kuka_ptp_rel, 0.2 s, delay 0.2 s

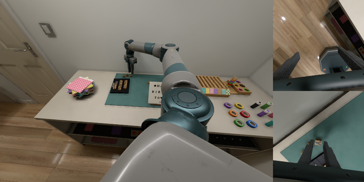R joints 80 69 -84 68 -92 85 -79, 590 -672 59, 1 0 -100, -97 22 -1, 32. L joints 107 42 -91 104 -75 97 -117, 579 218 263, 0 0 -100, 0 -100 0, 128. Torso joints 661. Base. Head -55 46. Camera 101 -68 588, 40 -57 -72, -82 -57 0

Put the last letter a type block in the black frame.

R: PTP_REL {A1 -1.03, A2 -0.30, A3 -0.08, A4 -0.46, A5 0.05, A6 -1.13, A7 -0.16}
